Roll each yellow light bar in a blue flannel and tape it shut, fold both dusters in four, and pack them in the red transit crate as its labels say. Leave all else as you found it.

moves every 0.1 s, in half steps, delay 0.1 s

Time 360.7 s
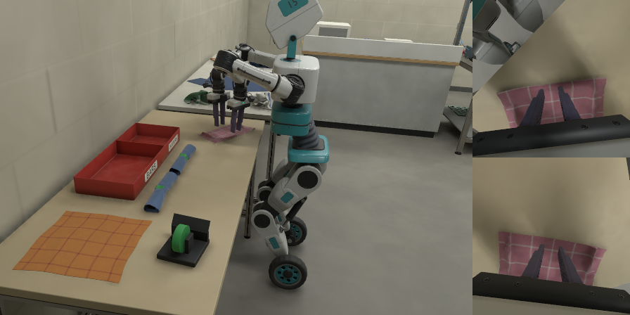C525 R487688754506600494567500574034e514603825 L508688736494600506433500426034e492586668

R500520508e502504506 L498520506
R500520508e500502500 L498518506
R500516504 L500514504
R500512502 L502512502
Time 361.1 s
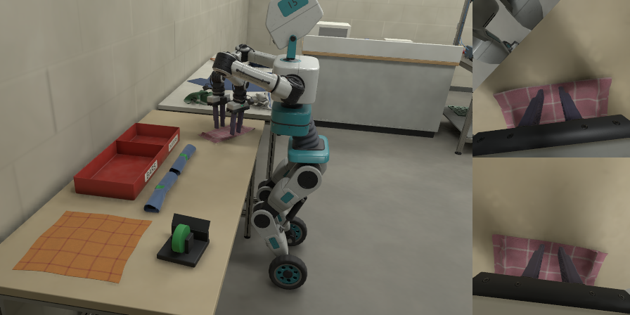C525 R487692756507600494567500574037e514604825 L508692737494600506433500426037e491589670

R500512502 L500512500
R500510500 L500510500
R500506500 L500506500
hold
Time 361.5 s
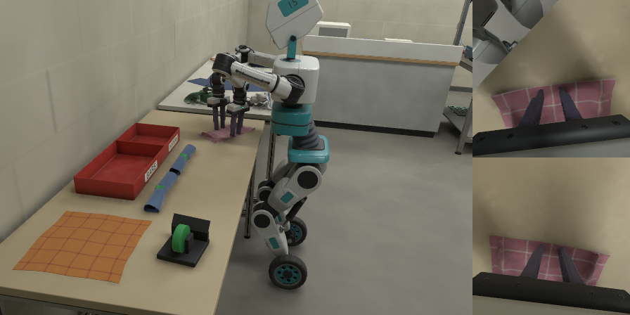C525 R487693756506600494567500574037e514605825 L508693737494600506433500426037e491590671

R500504500500500500495 L500504500500500500495
hold
hold
hold
hold
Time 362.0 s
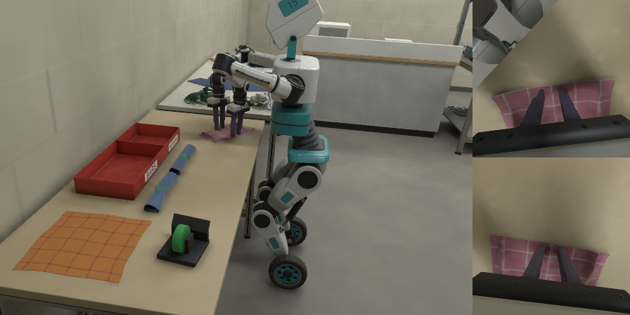C525 R487693756506600494567500574032e514605825 L508693737493600506433500426032e491590671

hold
R500504500500500500496 L500504498500500500496
hold
hold
R500504500500500498496 L500504498500500500496
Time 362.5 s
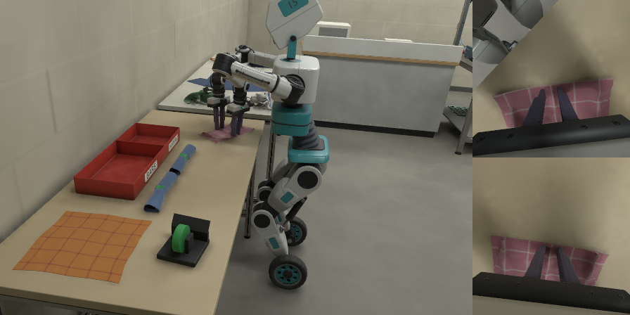C525 R487693756506600494567500574029e514605825 L508693737493600506433500426029e491590671

hold
hold
R500504502500500500495 L500504498500500500495
hold
